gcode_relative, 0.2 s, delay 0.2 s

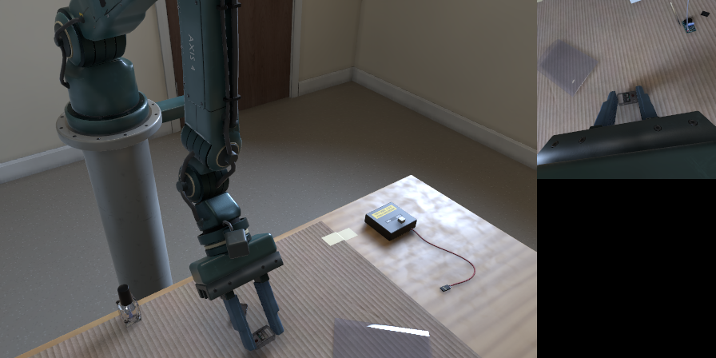R 430 37 25, 64 0 -76, 0 -100 0, 33. Camera 741 -166 540, -67 46 -58, 56 83 1

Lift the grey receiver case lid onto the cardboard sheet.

G91 G1 X-0.5 Y0.5 Z-2.1 A0.0 B0.0 C0.0 S30.0
